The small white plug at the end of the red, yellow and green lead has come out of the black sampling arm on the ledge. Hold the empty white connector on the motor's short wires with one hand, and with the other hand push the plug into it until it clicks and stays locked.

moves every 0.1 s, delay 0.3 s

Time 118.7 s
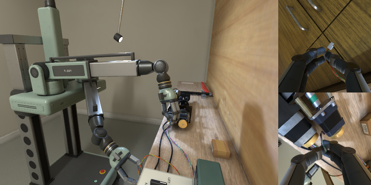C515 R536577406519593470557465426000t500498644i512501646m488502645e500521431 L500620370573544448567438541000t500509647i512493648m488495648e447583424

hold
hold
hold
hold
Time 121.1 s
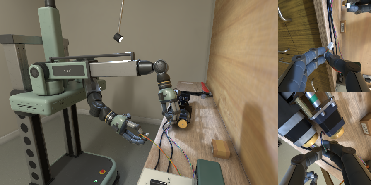C515 R536577406519593470557465426000t500498644i512501646m488502645e500521431 L504589392584539461526410466000t500509646i512494648m488496647e444559438

L520494519510503493500
L519497517506502495500
L519500515504501497500
L518501514503501498500
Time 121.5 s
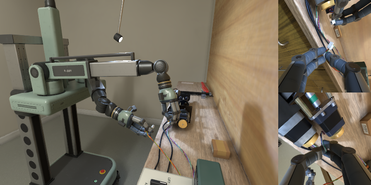C515 R536577406519593470557465426000t500498644i512501646m488502645e500521431 L511585400586535463511416447000t500509646i512494648m488496647e448557445

L512502510503500499500
L505503507503499501500
L497504502502499502500
L492504500502498504500
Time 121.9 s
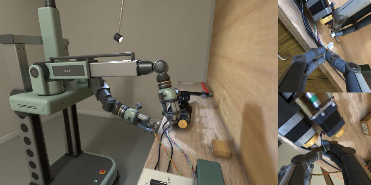C515 R536577406519593470557465426000t500498644i512501646m488502645e500521431 L518584406587533463506419442000t500509646i512494648m488496647e453558449

L490505498502498504500
L491505498502498505500
L494506499502498506500
L496506499502498506500
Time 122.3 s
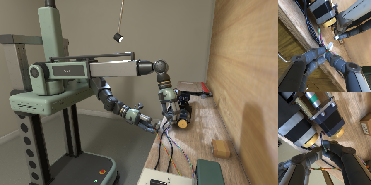C515 R536577406519593470557465426000t500498644i512501646m488502645e500521431 L518586407587536465508421439000t500509646i512494648m488496647e453558450

L498504499502498505500
L499503500501499504500
hold
hold
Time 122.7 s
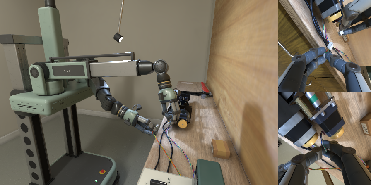C515 R536577406519593470557465426000t500498644i512501646m488502645e500521431 L515589407585542468515423438000t500509646i512494648m488496647e452557447

hold
L501497500
L502496499
Lt500496498i500503498m500502499
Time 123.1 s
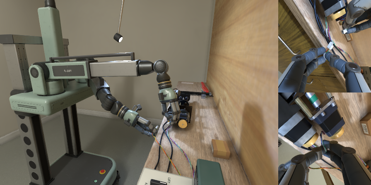C515 R536577406519593470557465426000t500498644i512501646m488502645e500521431 L515590407584546470518424437000t500509646i512494648m488496647e453556447

Lt500501499i500498499m500497499
Lt500504499i500494499m500493499
L500499501t500505500m500492500
Lt500505500i500494500
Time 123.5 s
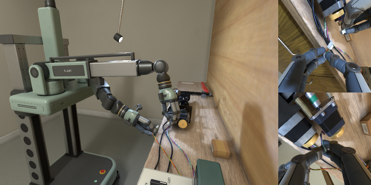C515 R536577406519593470557465426000t500498644i512501646m488502645e500521431 L516589406584546470518424437000t500509646i512494647m488495647e453555446

Lt500502500i500497500
Li500499500m500499500
hold
hold
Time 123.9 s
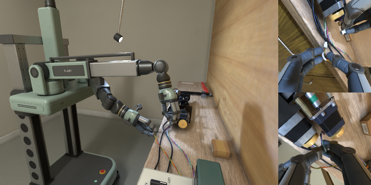C515 R536577406519593470557465426000t500498644i512501646m488502645e500521431 L516589406584546470518424437008t500514645i512488647m488488647e453555446

hold
hold
hold
hold
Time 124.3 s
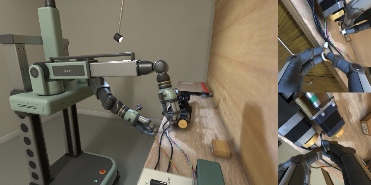C515 R536577406519593470557465426000t500498644i512501646m488502645e500521431 L516589406584546470518424437009t500514645i512487647m488488647e453555446

L500499500496498500500
L500499500492496501500
L501500500486493501500
L501500500483491502500
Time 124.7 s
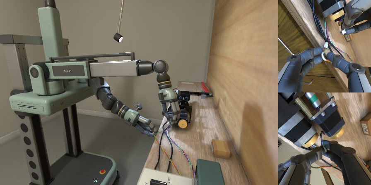C515 R536577406519593470557465426000t500498644i512501646m488502645e500521431 L516589406584545470518424437009t500514645i512487647m488488647e453555446

L501500499480490502500
L500500499479490502500
L500501500478490502500
L501501500479490502500
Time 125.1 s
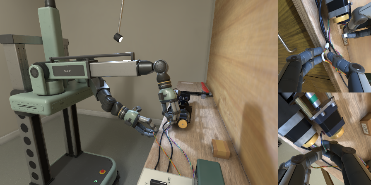C515 R536577406519593470557465426000t500498644i512501646m488502645e500521431 L516589406586542470524415452009t500514645i512487647m488488647e453557446

L501500500480490502500
L501499500482491502500
L500499500487494501500
L500500500491496501500
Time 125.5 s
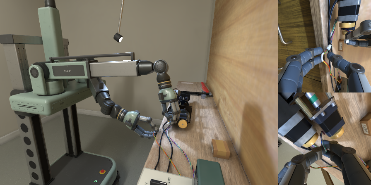C515 R536577406519593470557465426000t500498644i512501646m488502645e500521431 L516590406588536470531407479009t500514645i512487647m488488647e451560446

hold
L501499501498499500500
hold
L500499501
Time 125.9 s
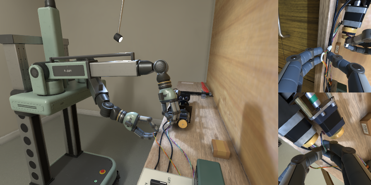C515 R536577406519593470557465426000t500498644i512501646m488502645e500521431 L517590406590533472533406496009t500514645i512487647m488488647e451562445

hold
hold
hold
Lt500495500i500505500m500505500
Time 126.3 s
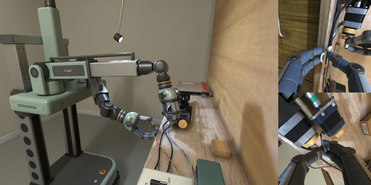C515 R536577406519593470557465426000t500498644i512501646m488502645e500521431 L517590406590533472533406497009t500514645i512487647m488488647e451563445

hold
Lt500495500i500505500m500505500
Lt500495500i500506500m500506500
Lt500494500i500506500m500506500
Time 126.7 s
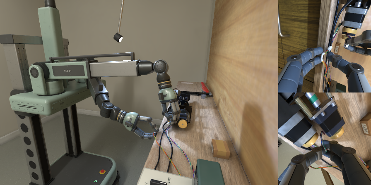C515 R536577406519593470557465426000t500498644i512501646m488502645e500521431 L517590406590533472533406497005t500512645i512489647m488489647e451563445

Lt500493499i500506499m500507499
L502499500t500492498i500507499m500509498
Lt500494497i500504498m500506497
Lt500491496i500506498m500508497
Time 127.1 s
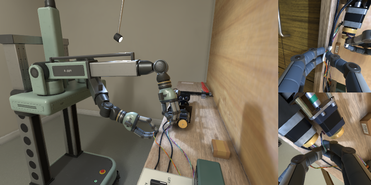C515 R536577406519593470557465426000t500498644i512501646m488502645e500521431 L516590406590533471533406497001t500510647i512494648m488491648e450563445

hold
hold
hold
L502499500
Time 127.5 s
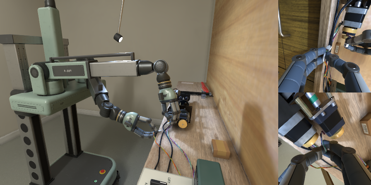C515 R536577406519593470557465426000t500498644i512501646m488502645e500521431 L516590406590533471533406497000t500507646i512495647m488494647e450563445

L500499500
L499499500
L498499500
L498499500t500495498i500505498m500502499
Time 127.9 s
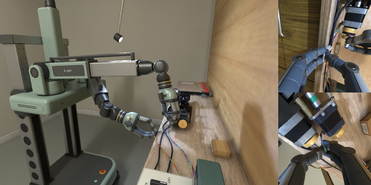C515 R536577406519593470557465426000t500498644i512501646m488502645e500521431 L516590406590533471533406497000t500506646i512495647m488495647e450563445

L498499500m500502499
Lt500496498i500504498m500501499
Lt500500499i500499499m500497500
Lt500505499i500494499m500492500
